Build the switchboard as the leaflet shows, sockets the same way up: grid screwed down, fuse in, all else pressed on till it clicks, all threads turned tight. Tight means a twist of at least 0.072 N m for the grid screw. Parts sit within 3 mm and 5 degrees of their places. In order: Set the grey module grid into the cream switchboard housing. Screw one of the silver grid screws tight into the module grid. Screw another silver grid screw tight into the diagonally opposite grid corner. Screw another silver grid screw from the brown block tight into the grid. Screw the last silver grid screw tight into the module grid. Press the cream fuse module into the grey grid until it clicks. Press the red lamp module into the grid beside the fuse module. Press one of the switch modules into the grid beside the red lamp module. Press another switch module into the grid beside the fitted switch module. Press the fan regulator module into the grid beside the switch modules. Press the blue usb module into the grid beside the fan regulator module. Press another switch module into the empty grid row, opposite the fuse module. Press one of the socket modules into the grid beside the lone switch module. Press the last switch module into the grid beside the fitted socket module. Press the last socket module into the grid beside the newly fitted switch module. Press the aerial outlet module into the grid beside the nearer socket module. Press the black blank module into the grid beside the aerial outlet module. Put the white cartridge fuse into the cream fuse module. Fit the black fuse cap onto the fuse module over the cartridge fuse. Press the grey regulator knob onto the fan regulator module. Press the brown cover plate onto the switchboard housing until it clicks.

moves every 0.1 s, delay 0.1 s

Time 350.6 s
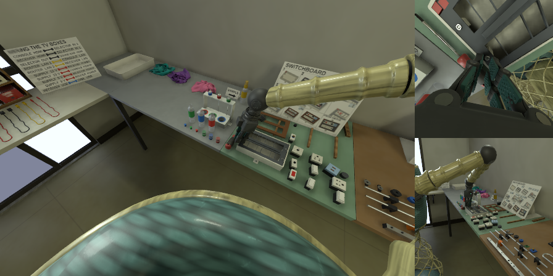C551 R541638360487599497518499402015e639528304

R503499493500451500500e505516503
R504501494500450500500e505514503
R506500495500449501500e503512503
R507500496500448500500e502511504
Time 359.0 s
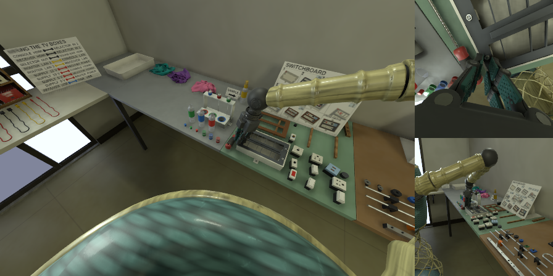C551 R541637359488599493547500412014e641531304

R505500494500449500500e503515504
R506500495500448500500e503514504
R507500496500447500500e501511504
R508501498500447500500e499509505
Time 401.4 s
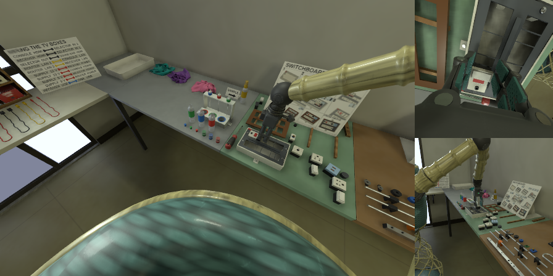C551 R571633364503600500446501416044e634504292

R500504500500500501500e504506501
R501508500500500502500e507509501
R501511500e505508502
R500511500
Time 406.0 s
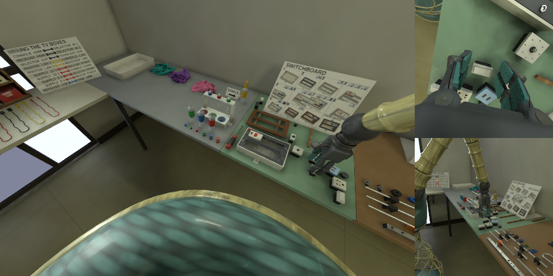C551 R616637323500600499541501591056e614472268

hold
R500500500
hold
R500501500
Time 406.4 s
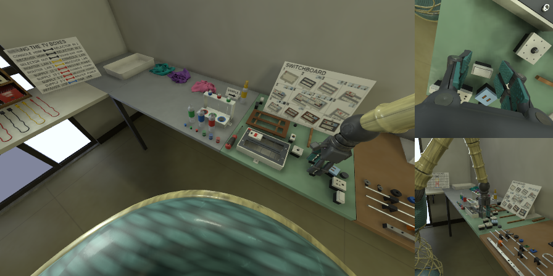C551 R617637323500600499541501591056e614472269

R499505500
R499508501
R500509501
R500506501
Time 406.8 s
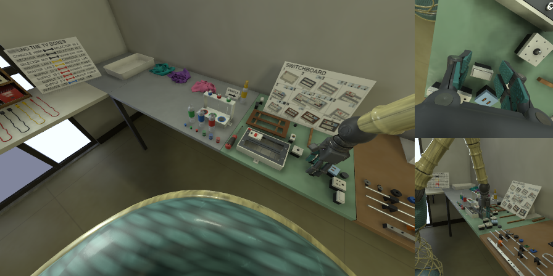C551 R617640323500600499541501591056e614473272

hold
hold
hold
R500500500501500500460
R500500500501500500460
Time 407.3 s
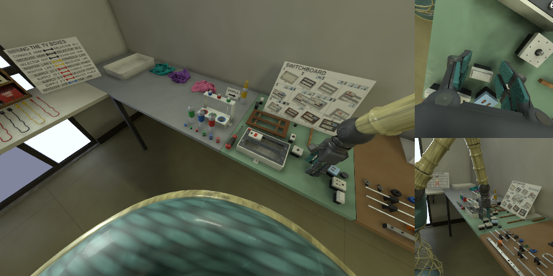C551 R617640324500600499541501591055e614474273

R500500499500500500460
R499500500500500500490
R499500500500500500490
R500500500500500499490
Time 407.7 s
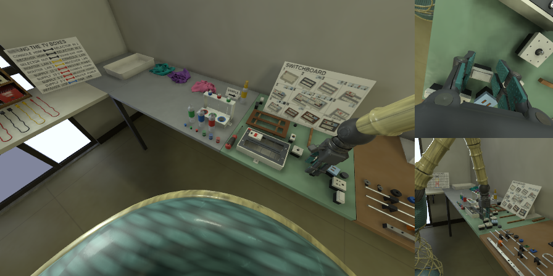C551 R616640323500600500541500591044e614474273

R500496500
R499490500e503496488
R498484502500496500500e507494481
R495479504500488501500e507494478
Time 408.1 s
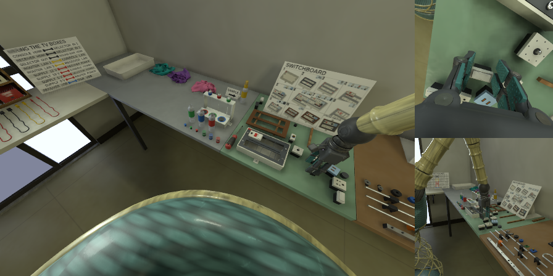C551 R616638323501600500540500592044e615472269

R490481509500478501500e511498481
R484488515500468501500e518506488
R480494518499460501500e524513495
R478496520499454501500e527518498
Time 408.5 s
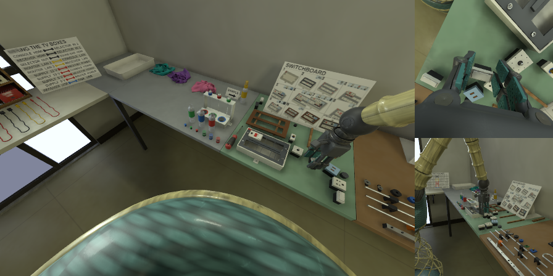C551 R611631328500600499503501600044e621474264

R477494522500451501500e528520500
R476494521500451501500e526521503
R477495521500451501500e523522506
R477495522500451500500e520523509
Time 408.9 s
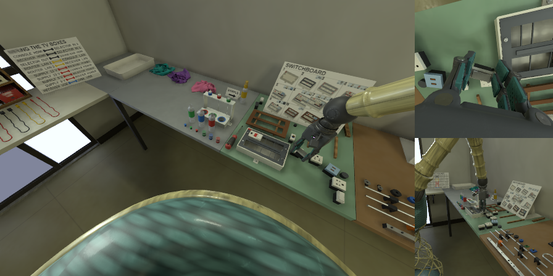C551 R601629337500600498436502576044e632482265

R477494522499451500500e517522512
R476494521499451500500e513521515
R476495521499451500500e510519517
R477495521499451500500e507518519
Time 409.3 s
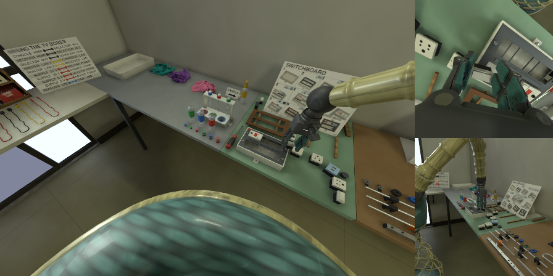C551 R591626347502600497401503513044e637491271

R477495521499451500500e505517519
R477495521500451500500e502516519
R478495520500455500500e501514517
R481496517500461500500e500512515
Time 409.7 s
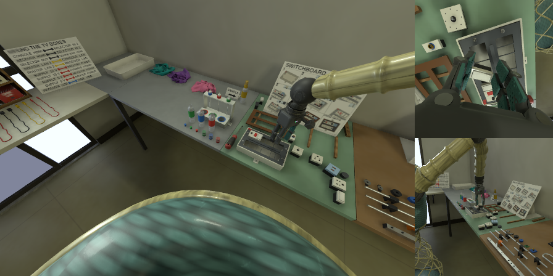C551 R582624356505600498418502443044e638498280

R486499513500471499500e500510513
R491505508501482500500e500508510
R495510504501490500500e500506508
R498511501
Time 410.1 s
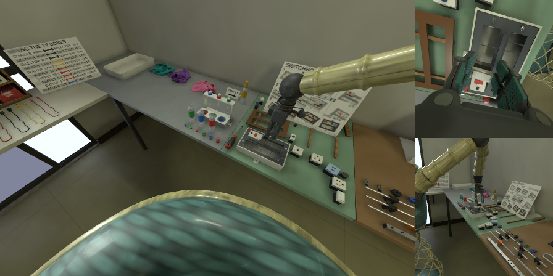C551 R577625361506600500445503417044e638502285

R500509500
R500504500
hold
hold
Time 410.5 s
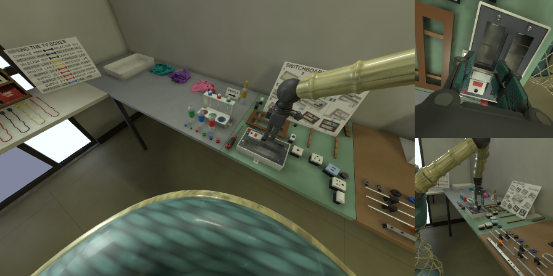C551 R576628361506600500446503416044e637502286

R499503499
R499507499
R500508499
R500507500500500499500
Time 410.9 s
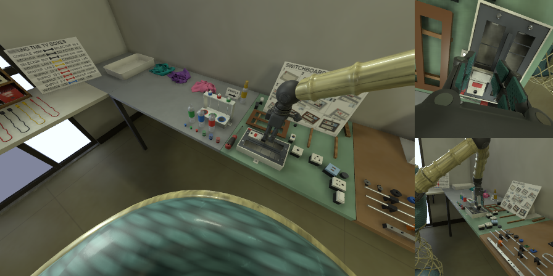C551 R576631361506600500446503416044e637503287

R499505500
R498503500
R498502499
R497503499
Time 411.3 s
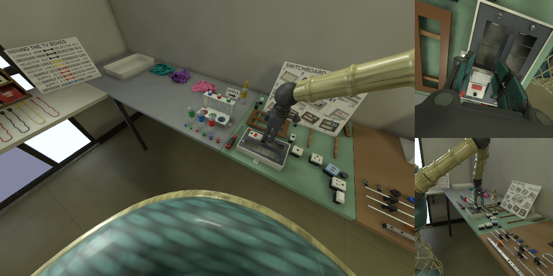C551 R576632361507600500446504416044e636503288

hold
R499502500
R500502500500500502500
R501503500501500504500
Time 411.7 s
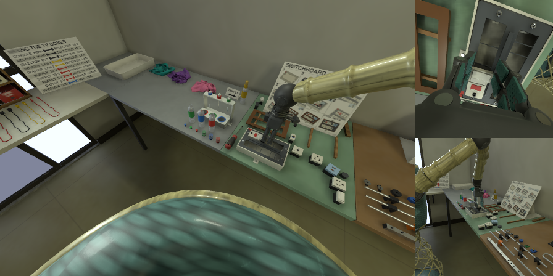C551 R576633361506600500446503416044e637504288

hold
R501500500
hold
hold
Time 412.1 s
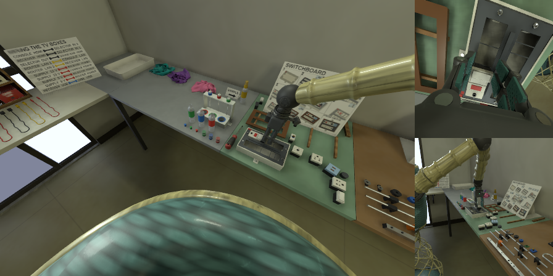C551 R576633361503600501446503416044e639505287

R500504500500500501500
R501509500500500502500
R501511500e505509502
R500511500e503508504
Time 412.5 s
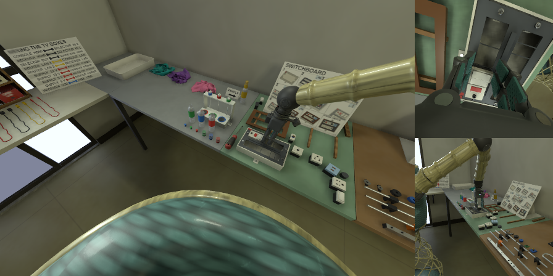C551 R576636361501600501446502416044e640507287

R500510499
R500511499
R500509500
hold
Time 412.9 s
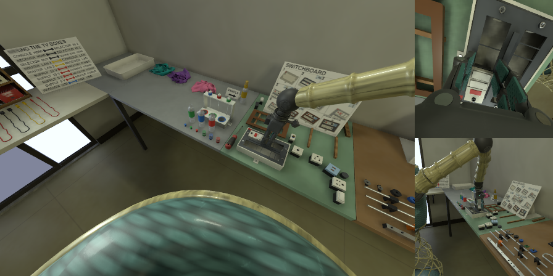C551 R576637361501600501446501416044e641508289

hold
R500503499
R500499499
R500498499
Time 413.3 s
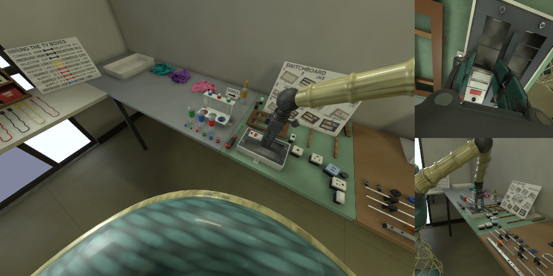C551 R576637360501600501446501416044e640508288

hold
hold
R500498500500500500512
hold
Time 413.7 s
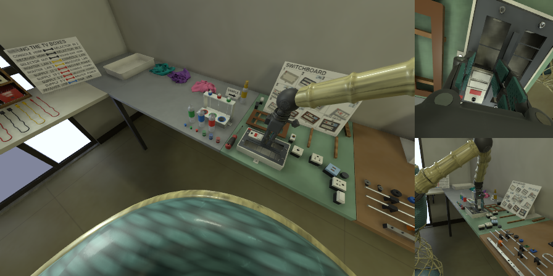C551 R576637361501600501446501416048e640508288

hold
hold
hold
hold
R500497499
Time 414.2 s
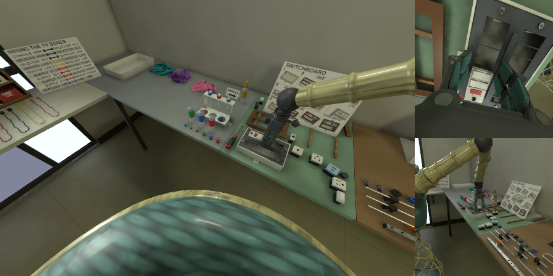C551 R576637361501600501446501416056e640508288

R500492499
R505489498
R513490495500501500500
R525493490e518502477
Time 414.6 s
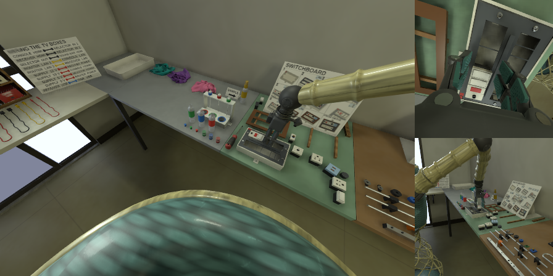C551 R579633359501600501446502416056e642506284

R538495486500502500500e525506468
R548496482499503500500e529507460
R552495480499503500500e530509455
R549496481499503500500
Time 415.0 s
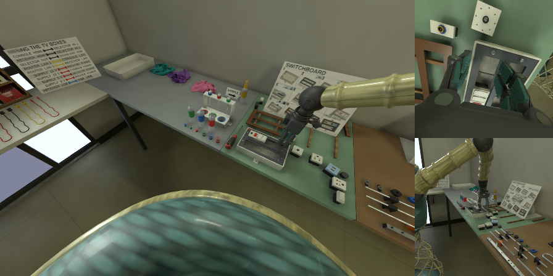C551 R598631352501600500443501418056e654509267

R543497484500503500500
R532500488
R519505492499501499500e509508487
R509510496e505507498
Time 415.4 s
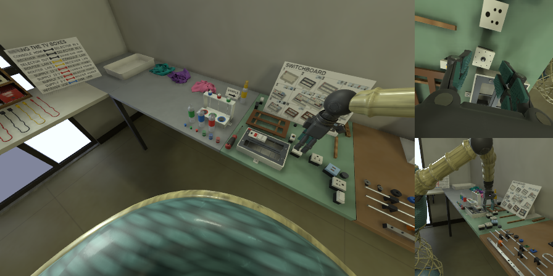C551 R612631347500600500440500420056e661513255

R503512499
R500508500
R499503500
R499500501
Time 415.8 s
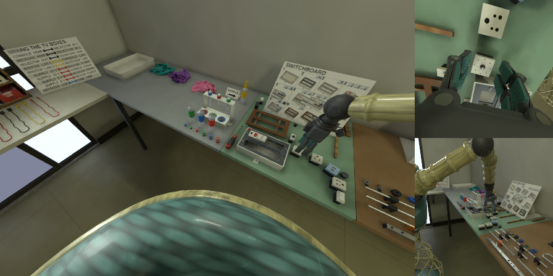C551 R613635346501600500440500420056e661514256

hold
hold
hold
R499505500
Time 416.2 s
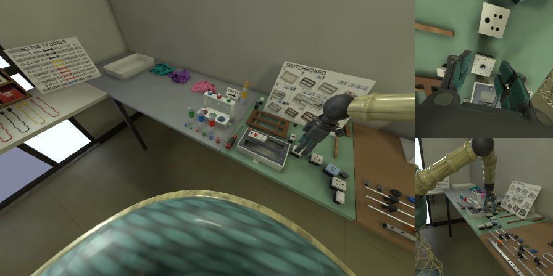C551 R613635346501600500440500420056e661514257

R499511500
R500513500
R500512500
R499507500
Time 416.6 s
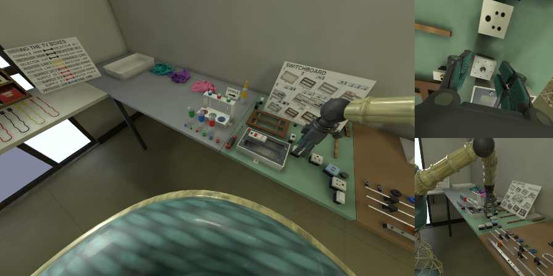C551 R613640346501600500440500420056e661515259

R499502500
hold
hold
R500500500500500501460
R500500500500500501460
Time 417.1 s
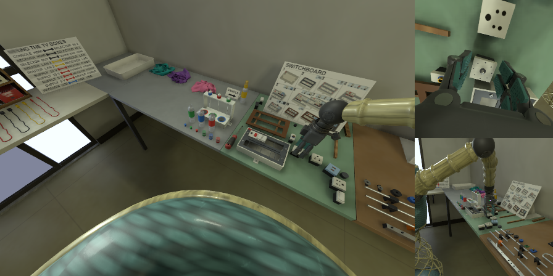C551 R613641346501600500440500420056e661515260

R500500500500500500460
R499499500500500499460
R499499500500500500490
R499500500500500500490
